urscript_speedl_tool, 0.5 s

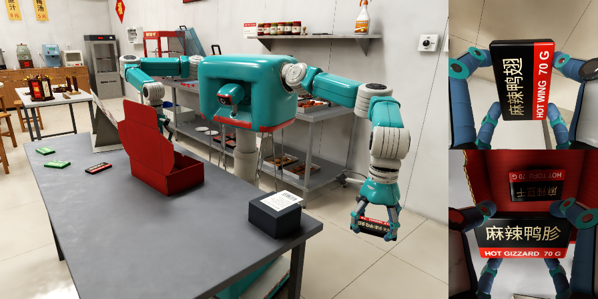R -281 411 1193, 0 100 0, -100 0 7, 78, tips 0 -45 123, 45 0 123, 0 46 123, -46 0 123. L 361 431 617, 1 100 0, -25 1 97, 75, tips 0 44 123, 46 0 123, 0 -44 123, -47 0 123. Base. Camera 547, 0 35 94, 100 1 0

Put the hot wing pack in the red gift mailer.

speedl(in_tool([-0.002, 0.000, 0.000, 0.00, 0.00, 0.00]), a=5) # right
rq_move(127) # right
set_thumb([0.000, 0.000, 0.000]) # right
set_index([0.000, 0.000, 0.000]) # right
set_middle([0.000, 0.000, 0.000]) # right
set_ring([0.000, 0.000, 0.000]) # right
speedl(in_tool([0.003, 0.000, 0.000, 0.00, 0.00, 0.00]), a=5) # left
rq_move(133) # left
set_thumb([0.000, 0.000, 0.000]) # left
set_index([0.000, 0.000, 0.000]) # left
set_middle([0.000, 0.000, 0.000]) # left
set_ring([0.000, 0.000, 0.000]) # left
set_base([-0.001, -0.005, 0.100])
